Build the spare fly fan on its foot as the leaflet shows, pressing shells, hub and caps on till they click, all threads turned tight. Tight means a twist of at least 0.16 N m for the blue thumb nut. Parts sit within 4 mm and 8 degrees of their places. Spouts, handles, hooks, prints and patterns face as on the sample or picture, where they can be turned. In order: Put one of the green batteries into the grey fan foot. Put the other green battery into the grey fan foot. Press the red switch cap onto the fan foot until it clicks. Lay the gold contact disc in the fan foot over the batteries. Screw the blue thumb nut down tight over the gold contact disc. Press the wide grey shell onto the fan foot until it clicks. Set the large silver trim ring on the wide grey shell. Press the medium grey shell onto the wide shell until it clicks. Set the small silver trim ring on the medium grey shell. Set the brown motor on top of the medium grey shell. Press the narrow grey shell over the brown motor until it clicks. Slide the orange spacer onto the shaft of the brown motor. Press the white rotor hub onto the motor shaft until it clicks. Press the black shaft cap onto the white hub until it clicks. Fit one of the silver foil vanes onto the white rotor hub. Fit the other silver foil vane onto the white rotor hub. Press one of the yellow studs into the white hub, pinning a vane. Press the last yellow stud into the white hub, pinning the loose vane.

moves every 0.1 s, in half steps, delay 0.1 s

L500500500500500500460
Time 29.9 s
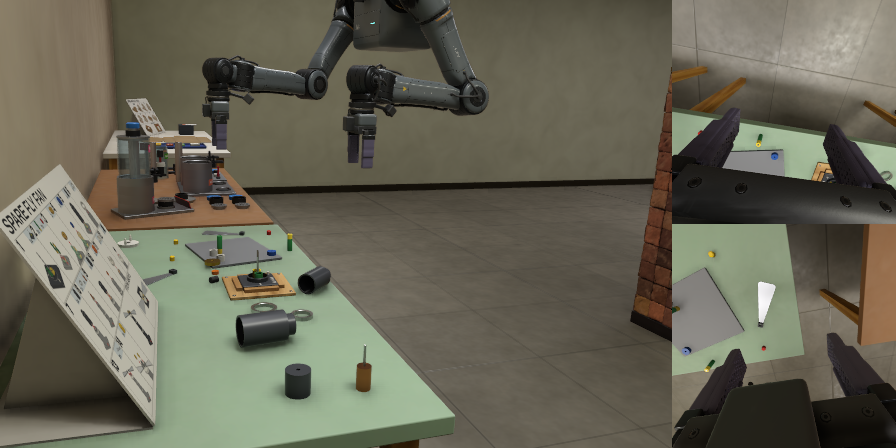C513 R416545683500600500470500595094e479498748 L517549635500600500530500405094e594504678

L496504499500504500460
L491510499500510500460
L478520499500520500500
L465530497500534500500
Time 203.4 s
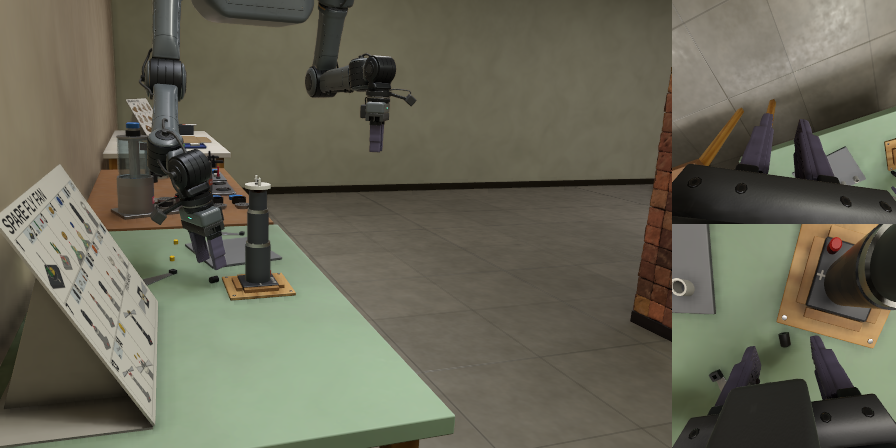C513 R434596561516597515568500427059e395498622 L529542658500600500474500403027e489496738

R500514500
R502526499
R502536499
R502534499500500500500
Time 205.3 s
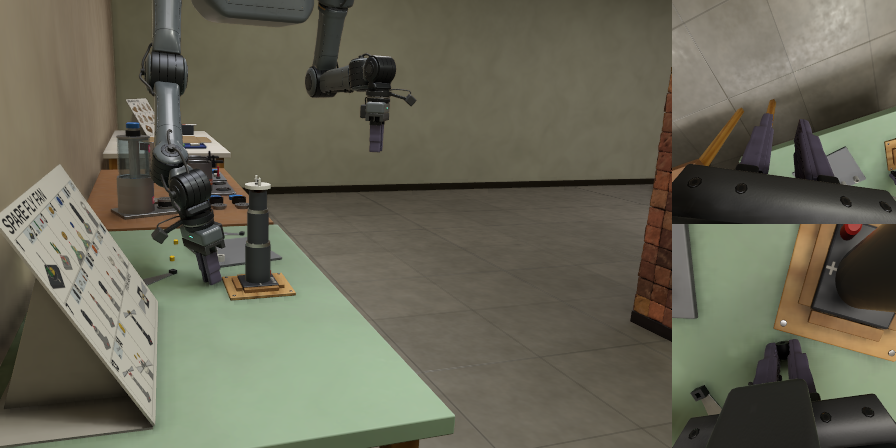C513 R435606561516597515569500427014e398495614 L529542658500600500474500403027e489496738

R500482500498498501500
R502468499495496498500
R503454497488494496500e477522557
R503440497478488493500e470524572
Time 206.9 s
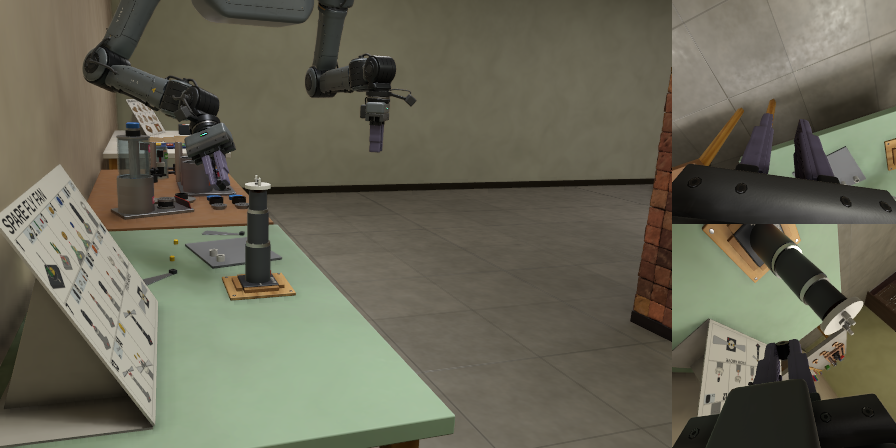C513 R441549556532570436592461503014e351492642 L529542658500600500474500403027e489496738

R543452496443488520500
R557476499444490522500
R561494500448494520500
R557504499455496518500
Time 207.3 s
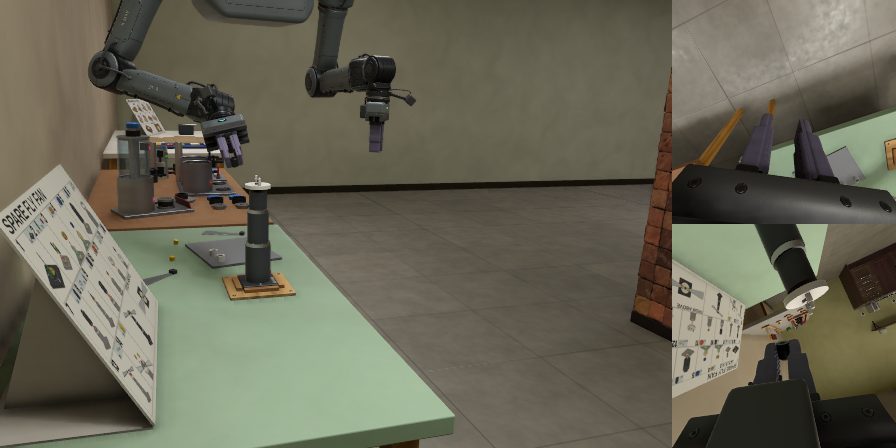C513 R452538555532540414595484527014e363498642 L529542658500600501474500403027e489496738

R545508501467498516500
R528508501478498510500
R515506501489500506500
R504504499496500501500
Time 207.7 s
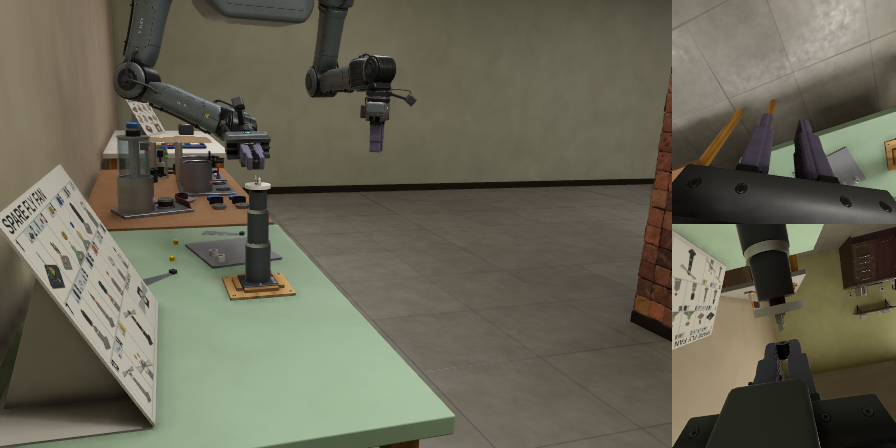C513 R460539556530523407595499531014e373501643 L529542658500600501474500403027e489496738

hold
hold
hold
R501502502
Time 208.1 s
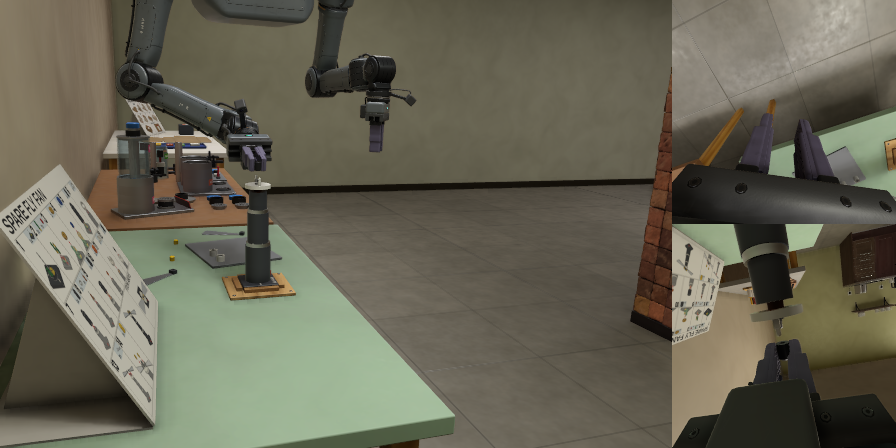C513 R460540555530523407595500530014e373501642 L529542658500600500474500403027e489496738

R501506502
R500510500501500502500
R500512500
R500514500
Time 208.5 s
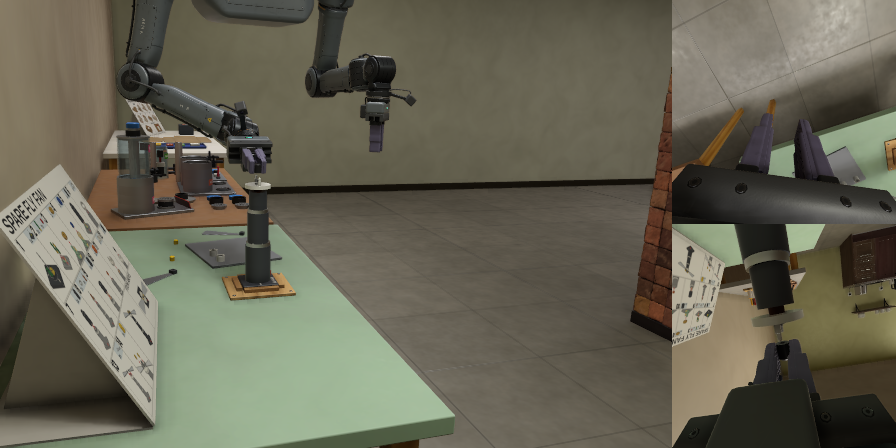C513 R460542556530523407595500530014e374501643 L529542658500600500474500403027e489496738

R500518500
R500520500
R498520501
R499520503503500501500
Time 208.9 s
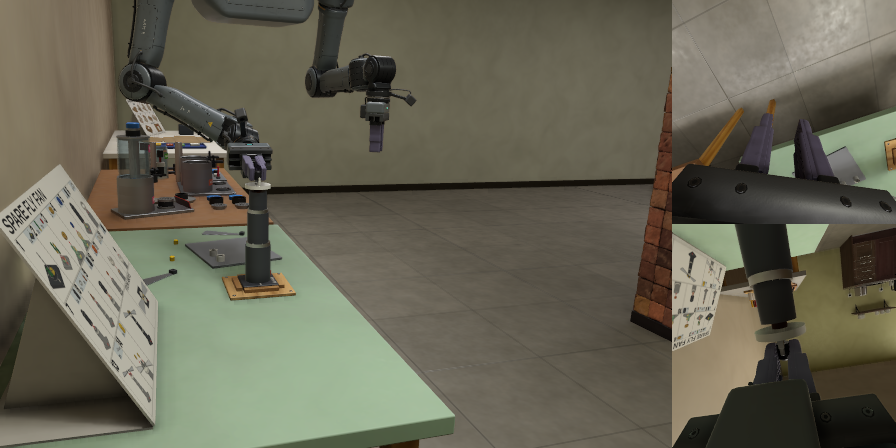C513 R460545556530523407595500530014e375501643 L529542658500600500474500403027e489496738

R498522505505500502500
R496530508
R495538510508500504500
R494542513511498507500
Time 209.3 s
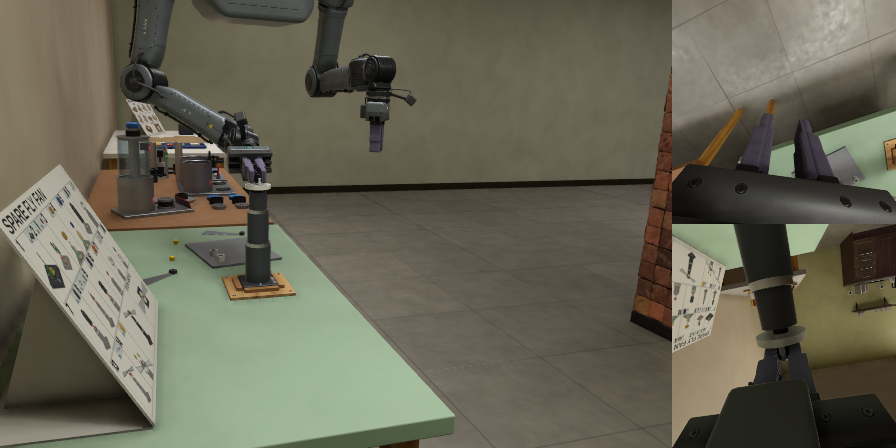C513 R460546555530521407595500530014e376501643 L529542658500600500474500403027e489496738

R494544513
hold
R492544513
hold
hold
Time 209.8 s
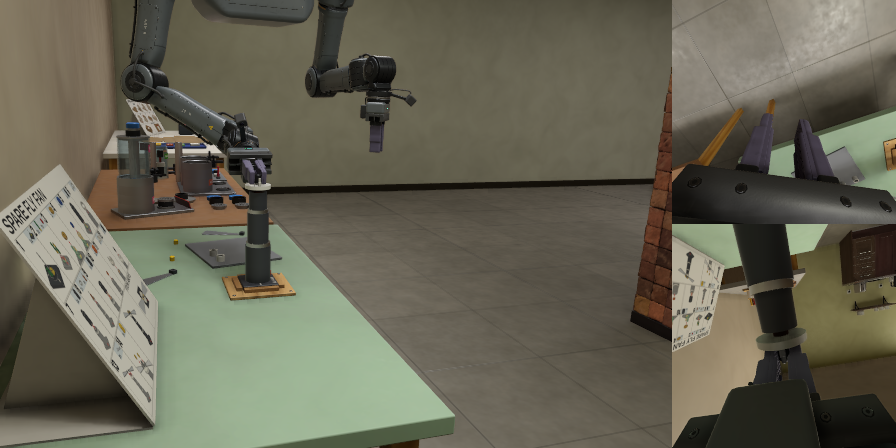C513 R460547555530520407595500531014e376501643 L529542657500600500474500403027e489496738

R496526508510500505500
R498508505508500504500
R499500503505500502500
R500494500
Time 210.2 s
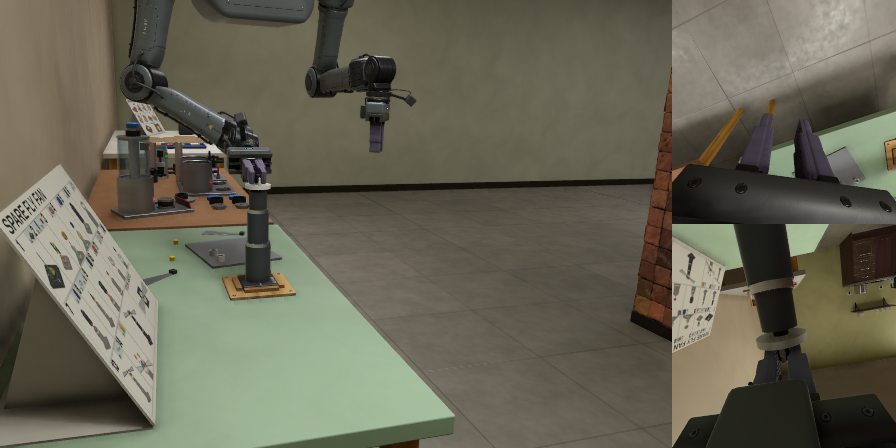C513 R460546555530522407595500531014e375501643 L529542658500600500474500403027e489496738

R500494500
hold
hold
R500504500
R500508500
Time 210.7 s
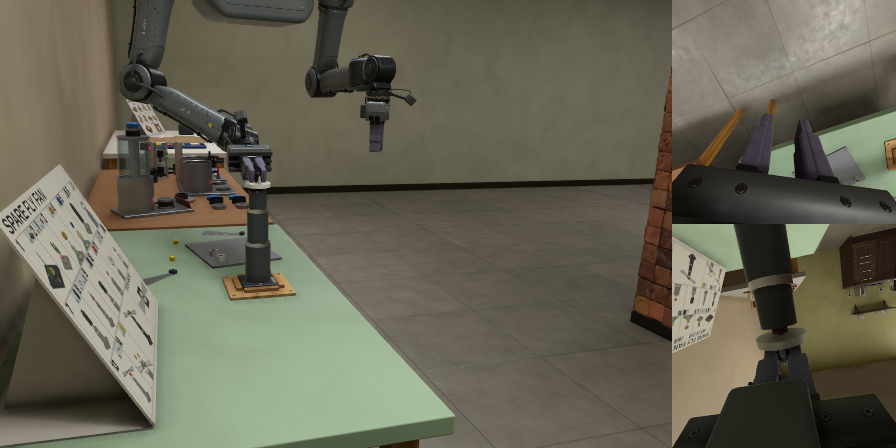C513 R460546555530523407595500531014e375501643 L529542658500600500474500403027e489496738

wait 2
R499504503
hold
R499504503503500501517
hold
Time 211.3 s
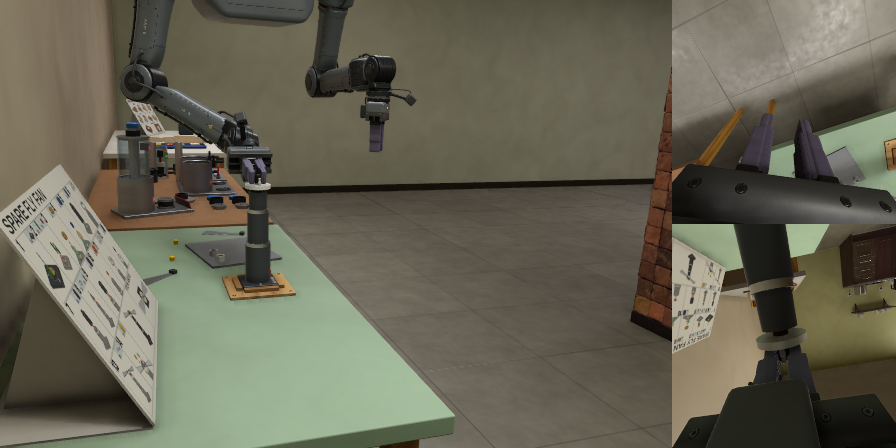C513 R460547555530522407595500531014e376501643 L529542658500600500474500403027e489496738

hold
hold
R500502500
R500496500500500500500
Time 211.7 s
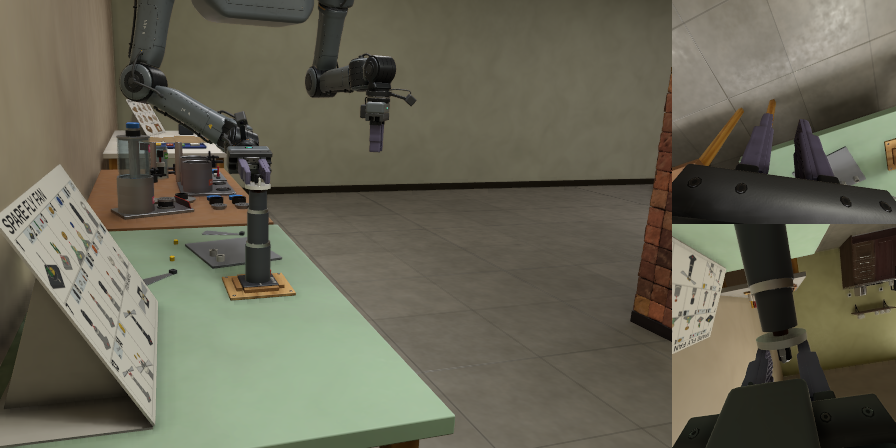C513 R460547555530523407595500531031e375501643 L529542658500600500474500403027e489496738

R500488500
R500474500
R498464501502502499500
R490464501508506497500
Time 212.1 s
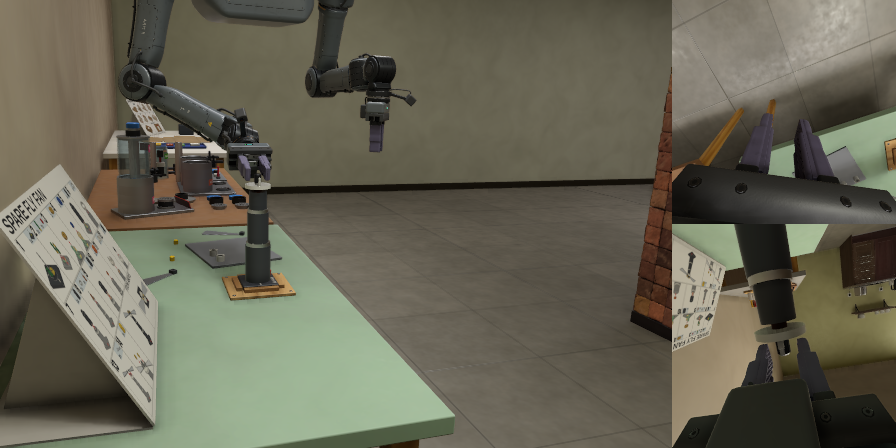C513 R460543556530523407595500530031e374501643 L529542658500600500474500403027e489496738

R480468505513512495500
R468480507523522492500
R459494510532532489500
R450506513537538485500
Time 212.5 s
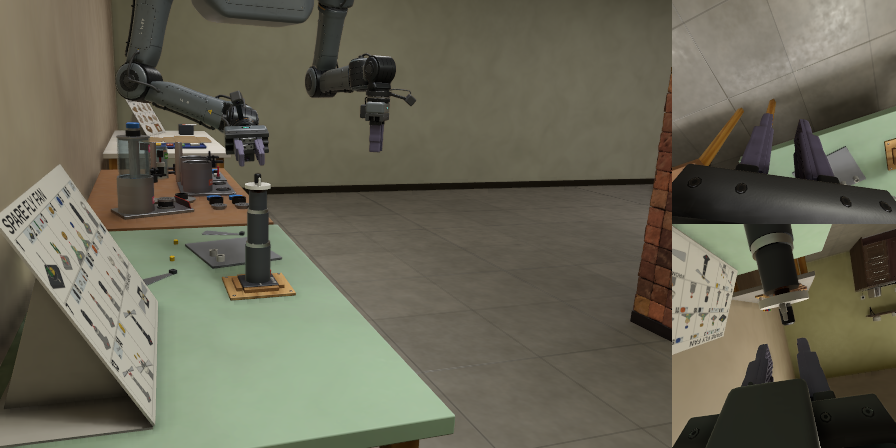C513 R455537557519535408598492517031e374501647 L529542658500600500474500403027e489496738

R445512517540540482500
R441516519542540481500
R441518519541540479500
R440526521543536479500
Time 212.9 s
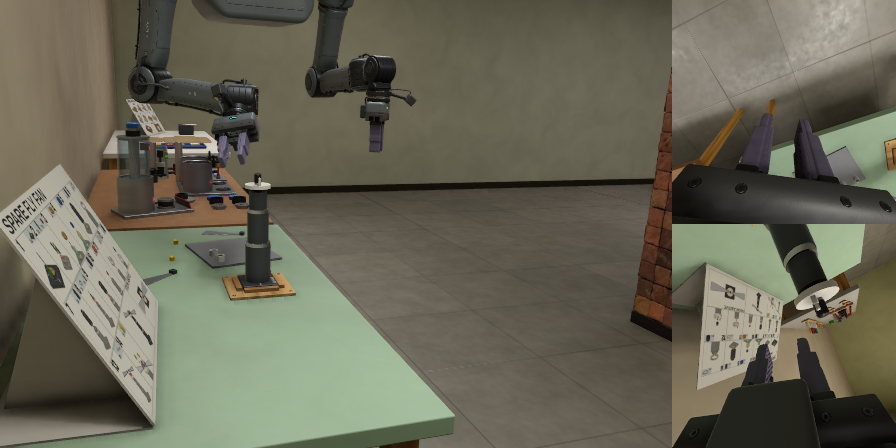C513 R442540561500561420596478483031e379502654 L529542658500600500474500403027e489496738

R440536523543532479500
R444554522542526481500e484496508
R448572522541518484500e470494512
R450584520538512487500e493494541
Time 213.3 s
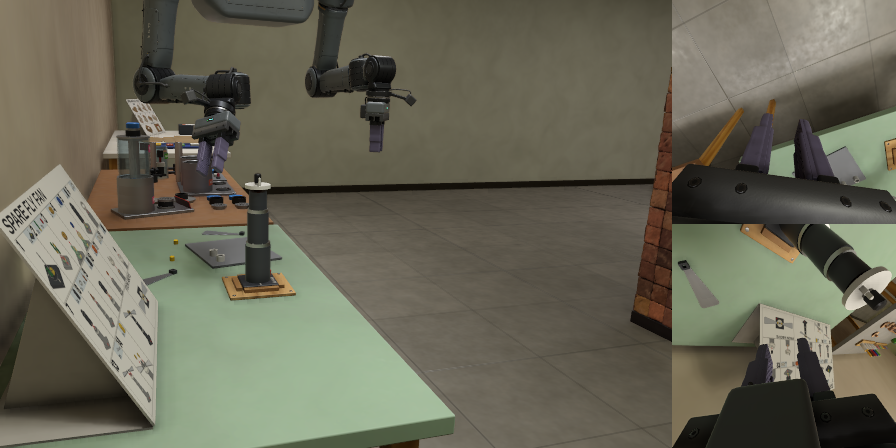C513 R430550565496583445585474455031e376501658 L529542658500600500474500403027e489496738

R454594520535508490500e536496561
R457600523533502493500e565500552
R457600521534500494500e570502524
R456598520534498499500e561504493
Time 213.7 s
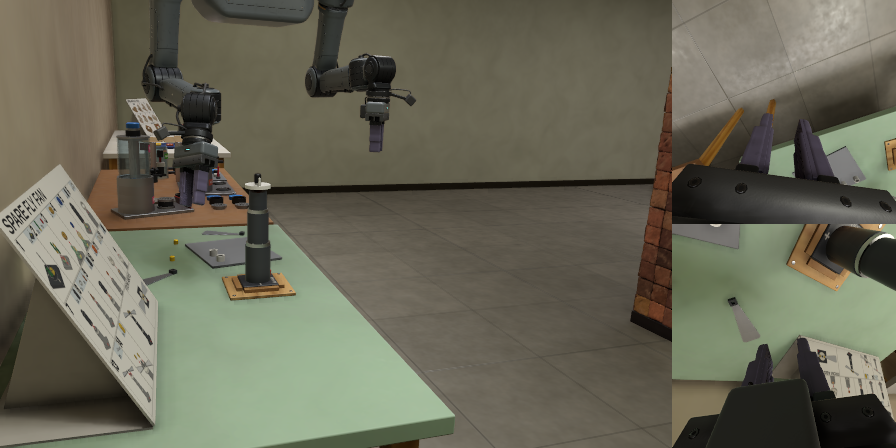C513 R420571570500595469581482444031e387501667 L529542658500600500474500403027e489496738

R458596519534494499500e544506470
R464586519530494500500e528508459
R465570516526496502500e516506456
R476548510518496502500e506504464
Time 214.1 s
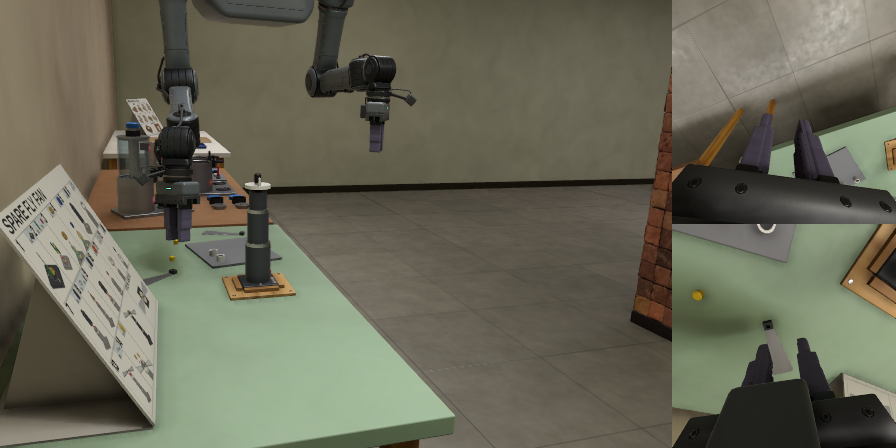C513 R411591574501600493583496444031e395502659 L529542658500600500474500403027e489496738

R485530505509496501500
R494514502504498501500
hold
hold
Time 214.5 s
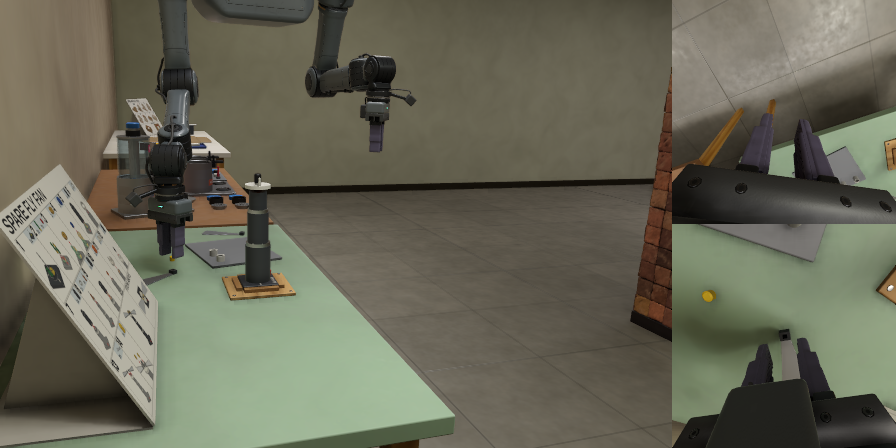C513 R408596575500600500584500446031e395503656 L529542658500600500474500403027e489496738

hold
R498506501500502500500
R500516500
R502526499
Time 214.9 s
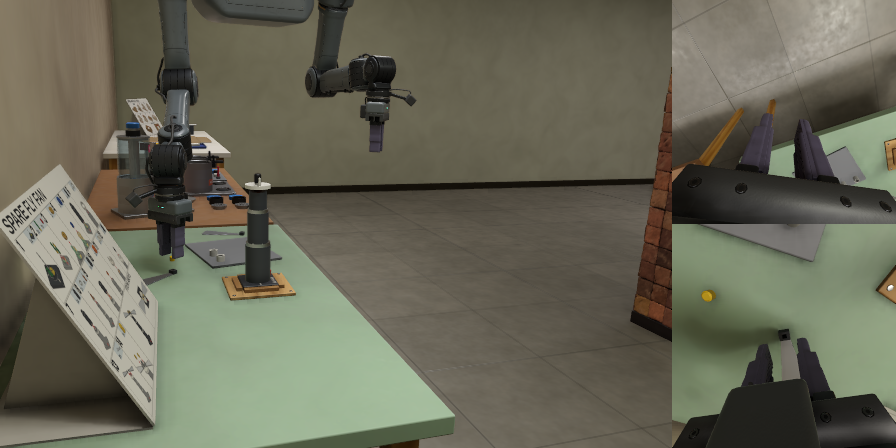C513 R408597575500600500584500445031e395503655 L529542658500600500474500403027e489496738

R499534498
R498534501500502500500
R500528500
R502518499
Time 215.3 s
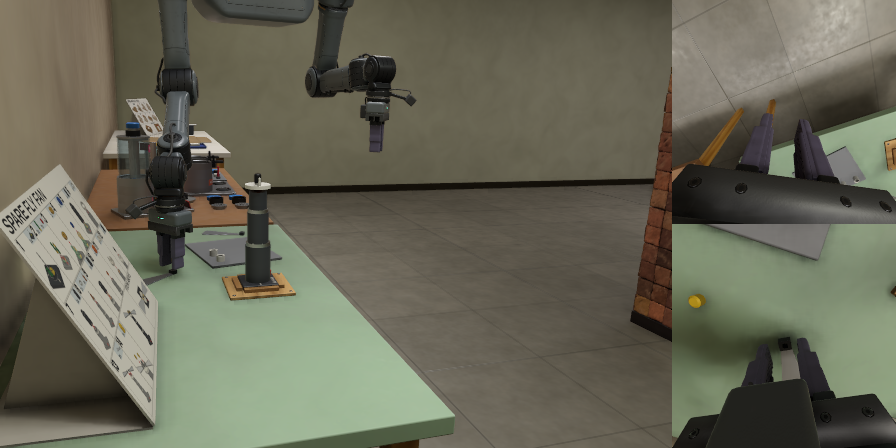C513 R408604575500600500583500444031e396503651 L529542658500600500474500403027e489496738

R500510500
hold
hold
R499500498
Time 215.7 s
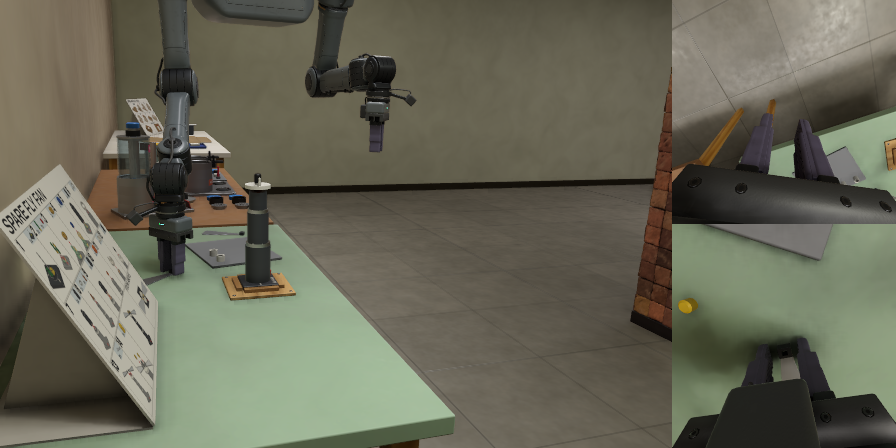C513 R408606575500600500583500444031e396503651 L529542658500600500474500403027e489496738

hold
R500500500500500500469
hold
hold
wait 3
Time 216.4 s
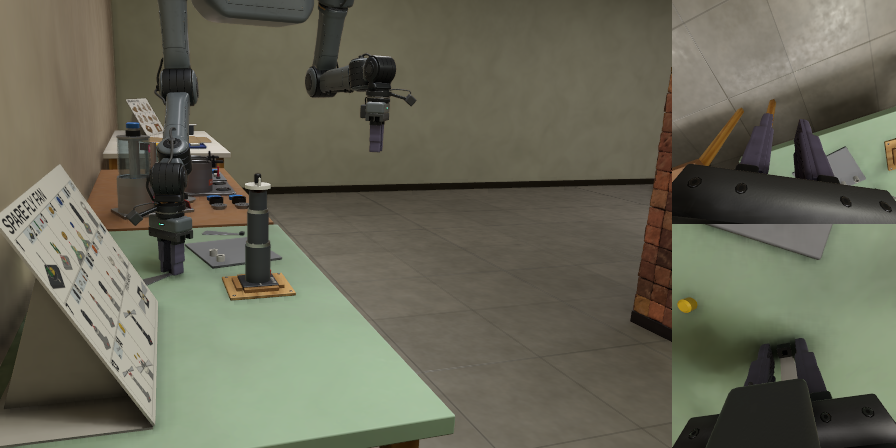C513 R408606575500600500583500444015e396503651 L529542658500600500474500403027e489496738

hold
hold
hold
R500496500
R500488500
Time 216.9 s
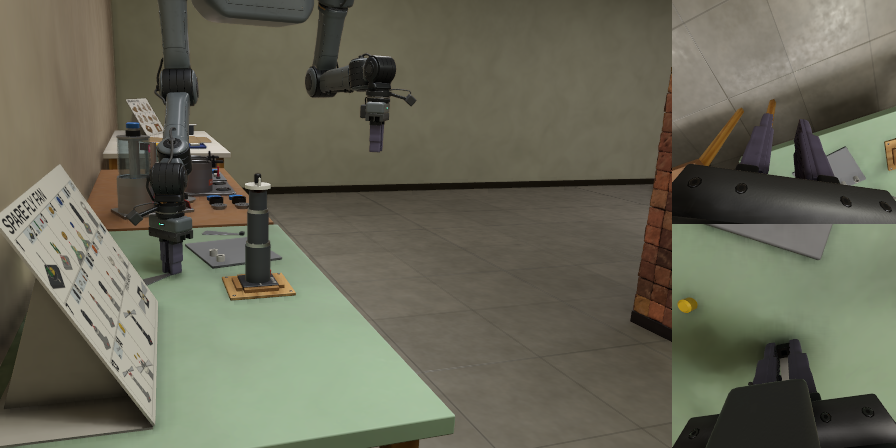C513 R408606575500600500583500444014e396503651 L529542658500600500474500403027e489496738

R500474500
R502462499500498500500
R508450497500492500500e495500523
R515436495500488500500e492500520
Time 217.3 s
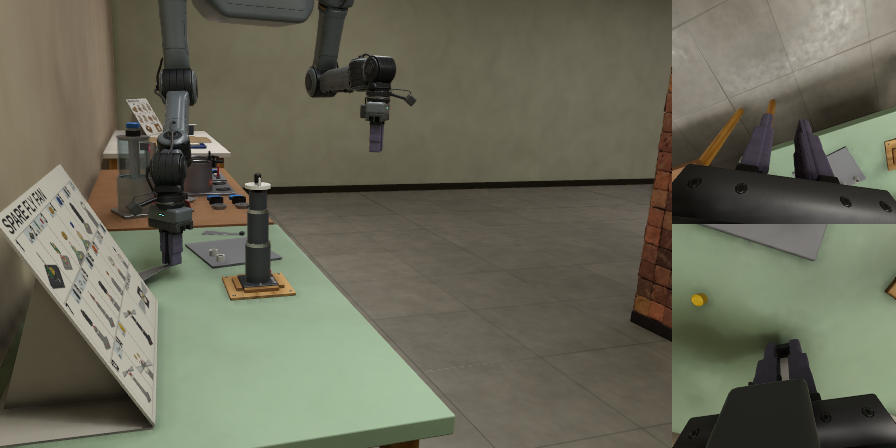C513 R409598575500600500585500447014e395503655 L529542658500600501474500403027e489496738

R524424490500480500500e486498513
R531416485500474500500e482498504
R535412484501470502500e482500496
R538410482500468500500e485502488
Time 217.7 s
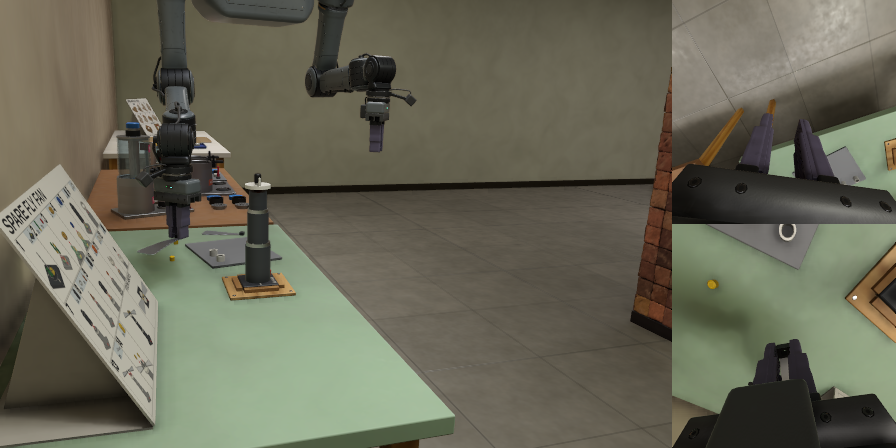C513 R415580572499600499593500463014e391503657 L529542658500600500474500403027e489496738

R542410481502468499500
R541410479502470499500
R543410479500472500500
R544414480500472500500
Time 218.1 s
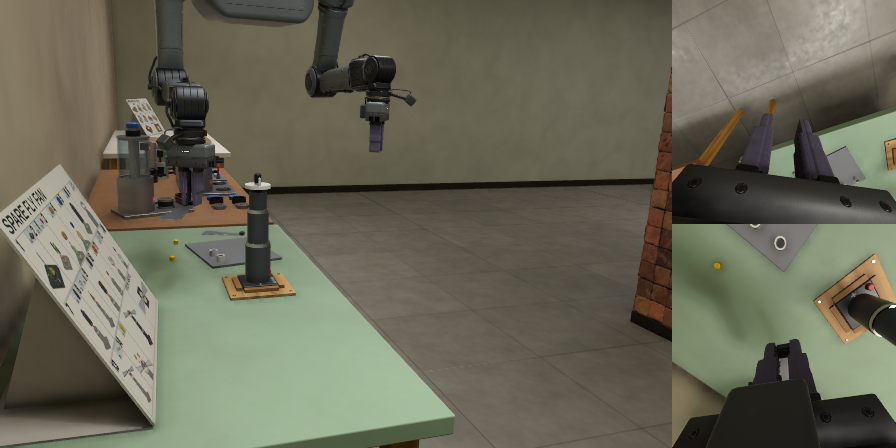C513 R424560568500600500599500485014e390503652 L529542658500600500474500403027e489496738

R550418478500470500500
R557424474502470499500
R566440471502470499500
R575456465500470500500
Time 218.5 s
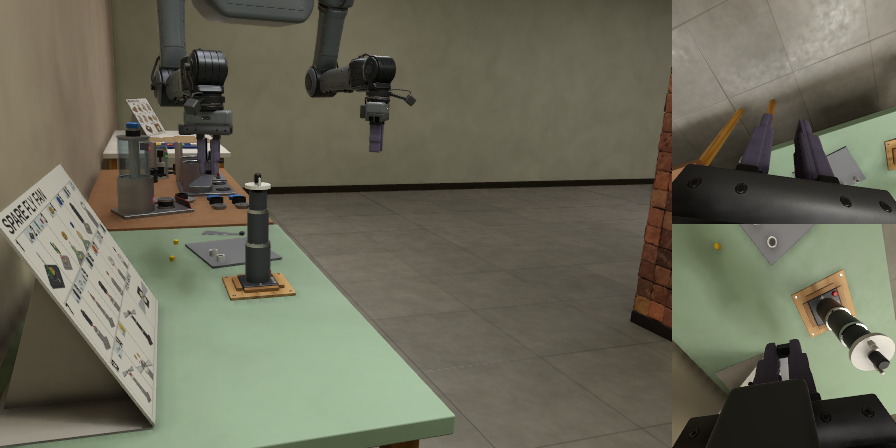C513 R437543562500600500600500508014e397502642 L529542658500600500474500403027e489496738

R582474463500472500500
R585488460500476500500
R579500464500482500500
R566504471499488498500
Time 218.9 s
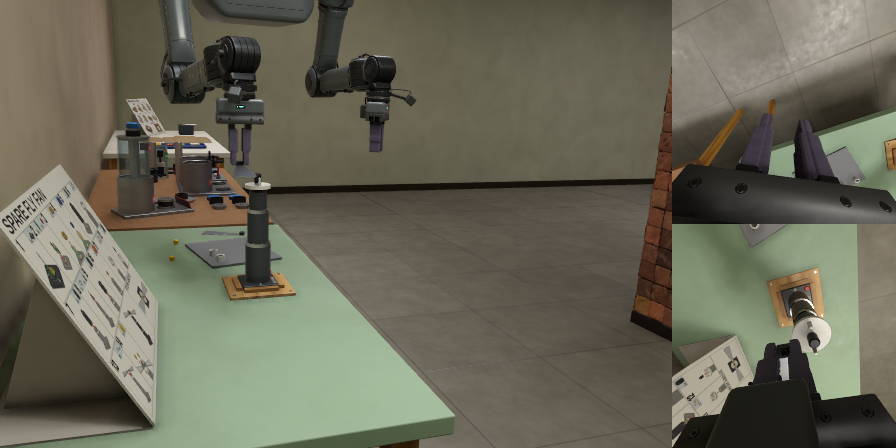C513 R455540554499600500596501526014e407499629 L529542658500600500474500403027e489496738

R544506480499492498500
R526506489
R511504496
hold
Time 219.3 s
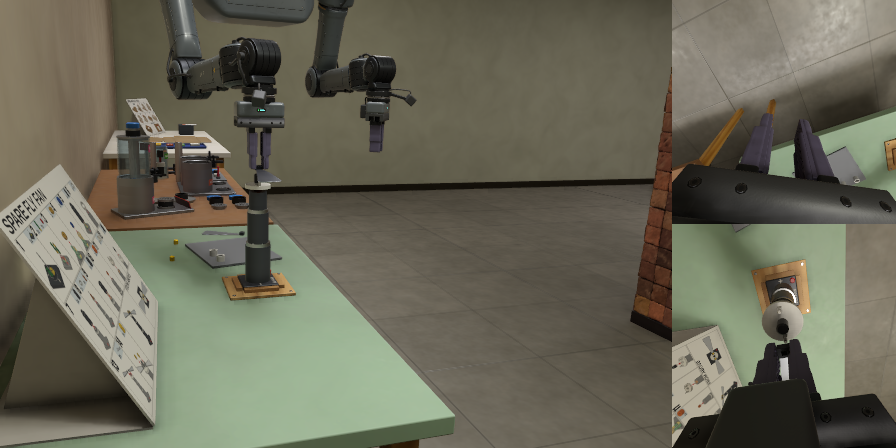C513 R462541551500600500595500530014e410497625 L529542658500600500474500403027e489496738

R500500500
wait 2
R500502500
R500506500503502501500
R498510501503506501500
R498510501503506501500
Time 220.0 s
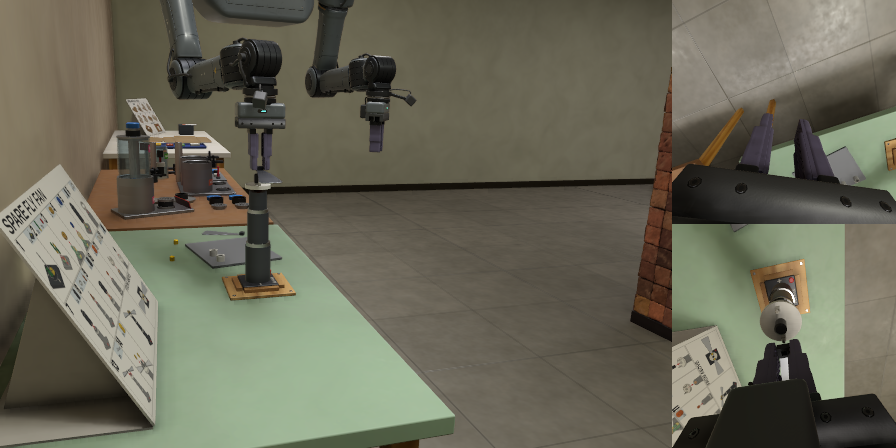C513 R462542551499600501596500529014e411497625 L529542658500600500474500403027e489496738

R499514503503504501500
R500516500
R500518500
R500518500
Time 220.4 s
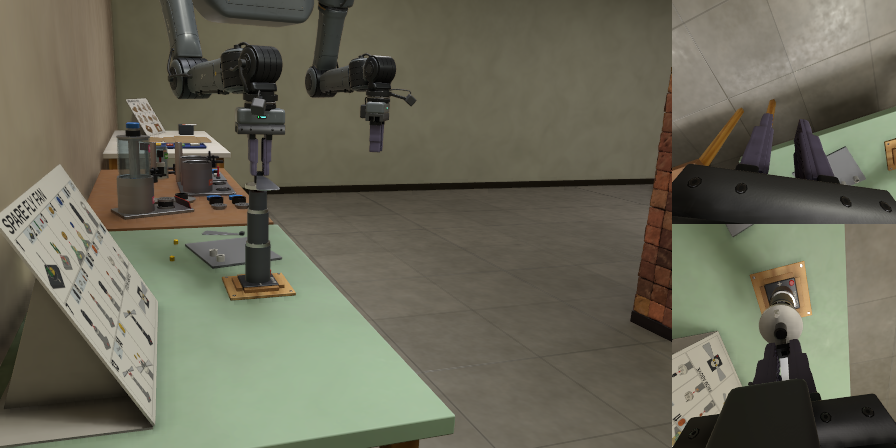C513 R462545551499600502597501526014e411497624 L529542658500600500474500403027e489496738

R500518500
R500518500500498500500
R500512500500496500500
R500508500500496500500
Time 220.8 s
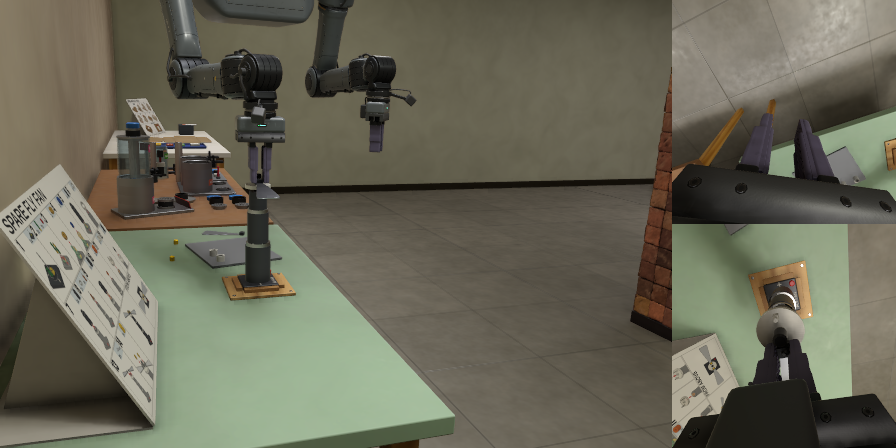C513 R462549551499600502596501527014e410497624 L529542658500600500474500403027e489496738

hold
hold
hold
R499502503500500500517
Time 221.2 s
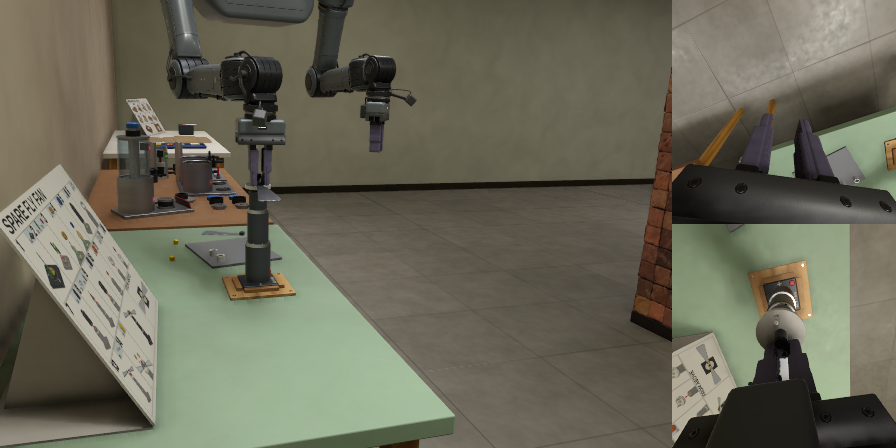C513 R462549551499600502596500528014e410497624 L529542658500600500474500403027e489496738

hold
hold
hold
hold
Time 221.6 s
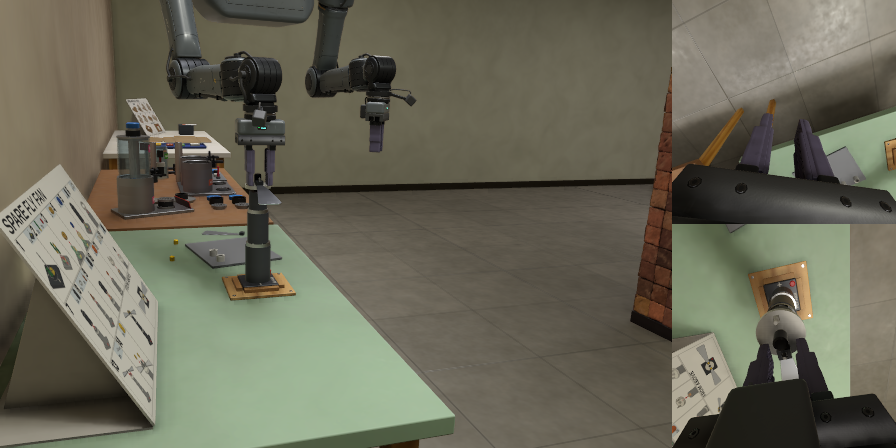C513 R462550551499600502596500528031e410497624 L529542658500600501474500403027e489496738

hold
R500496500
R500490500
R500480500
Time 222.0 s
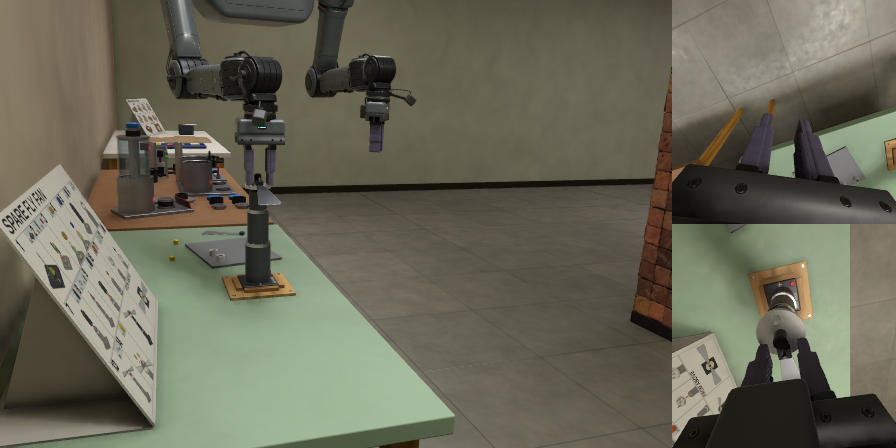C513 R461549551499600502596500528031e410497624 L529542658500600500474500403027e489496738

R501468502
R498462513500498500500
R494466532
R487478555500496500500
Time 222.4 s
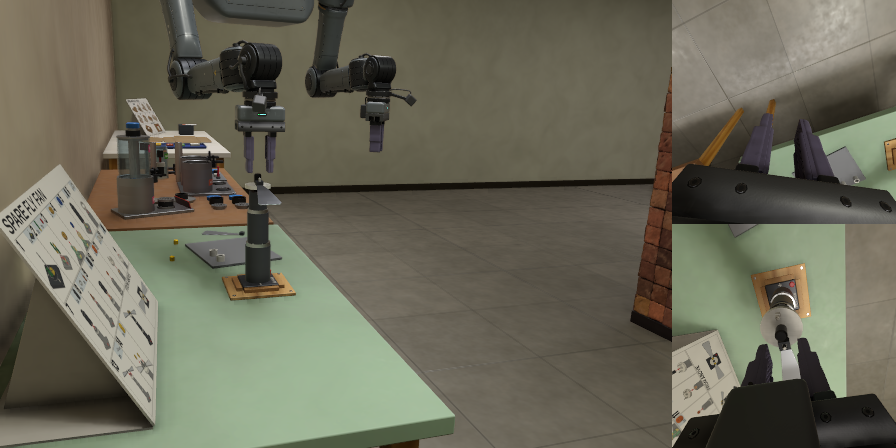C513 R461541555499600502596500529031e410498627 L529542658500600500474500403027e489496738

R480494577500494500500
R477508593500492500500
R477520599500490500500
R477530599500488500500
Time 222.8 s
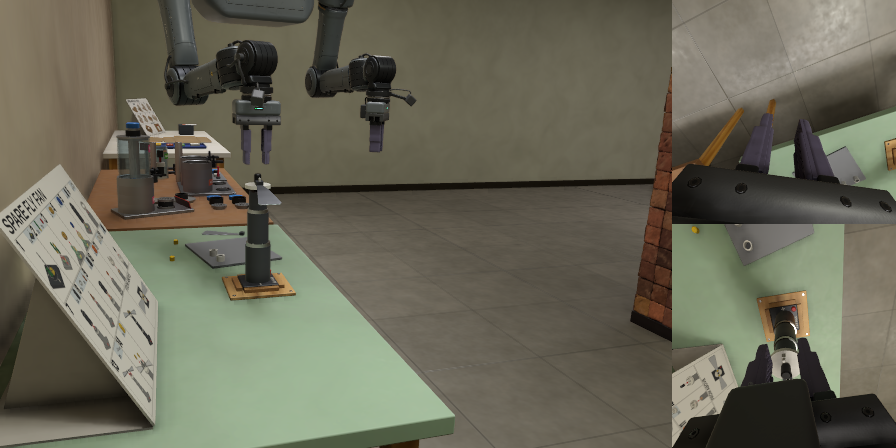C513 R456542574499600501594500535031e402502643 L529542658500600501474500403027e489496738

R476540595500484500500
R477548593500482500500
R478552590502480499500
R478554590502480499500
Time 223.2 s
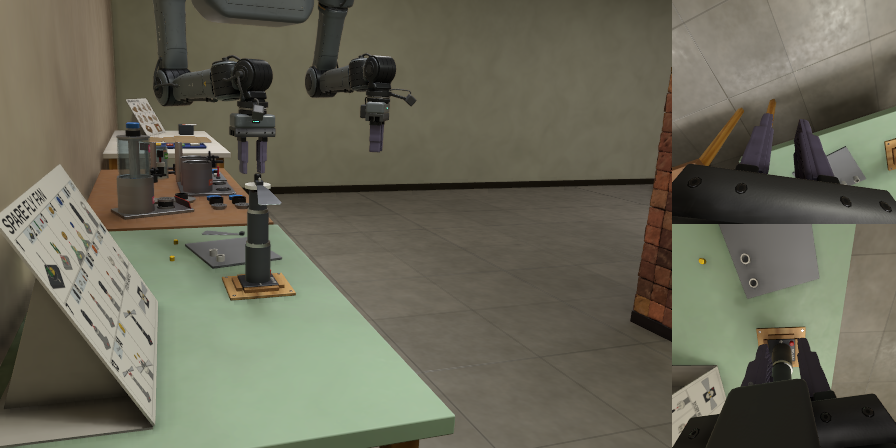C513 R451552594499600501588500547031e389502658 L529542658500600501474500403027e489496738

R478556590499478498500
R477554591499474498500
R477554591500474500500
R480554589500472500500
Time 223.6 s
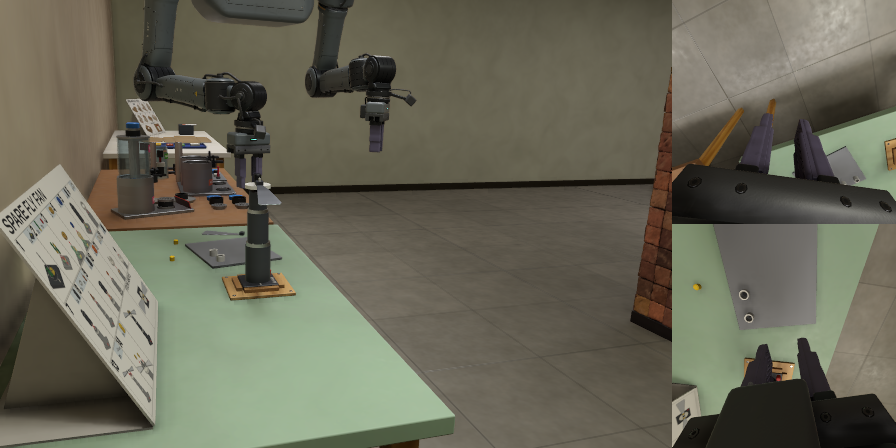C513 R447564615499600500578500563031e372499664 L529542658500600501474500403027e489496738

R480554589500470500500
R478554590502468499500
R478554590502466499500e448484455
R480554589501462497500e461486444
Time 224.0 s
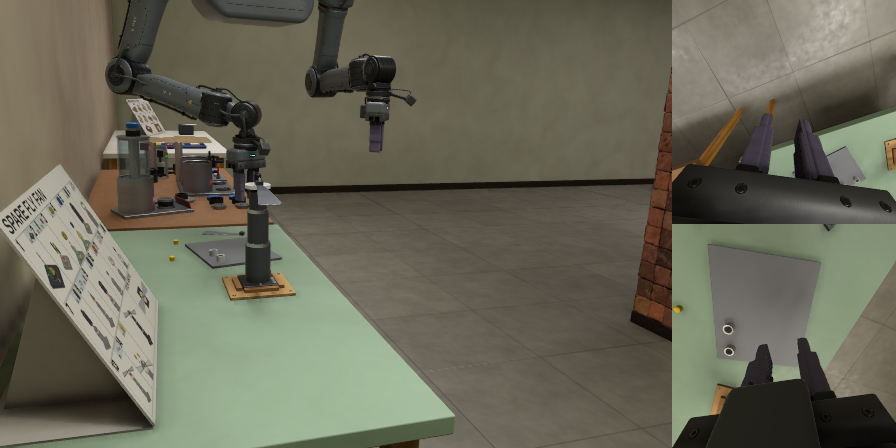C513 R442576635499600500560500580031e358496655 L529542658500600500474500403027e489496738

R480554589499462498500e478490436
R478554588500460500500e495496438
R479554592502456499500e511502445
R480550588502458499500e520506459
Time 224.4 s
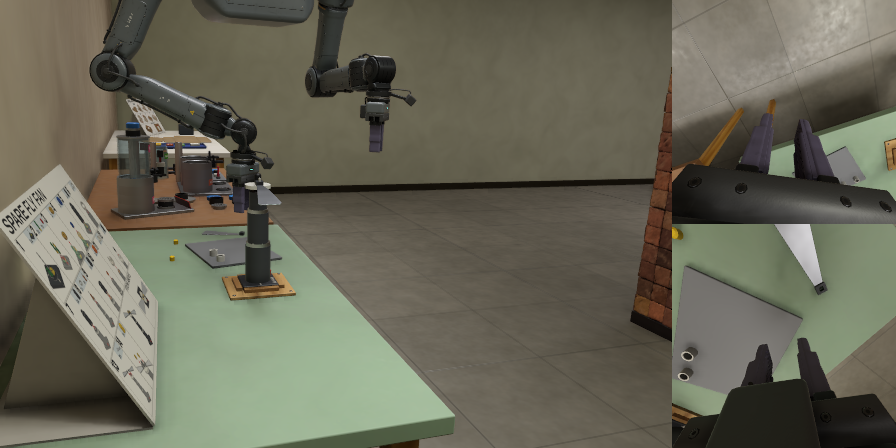C513 R437588655500600500533500595031e357495641 L529542658500600501474500403027e489496738

R480544577500462500500e525508474
R485534560500470500500e526508484
R492522539502480499500e521506488
R496512520502490499500
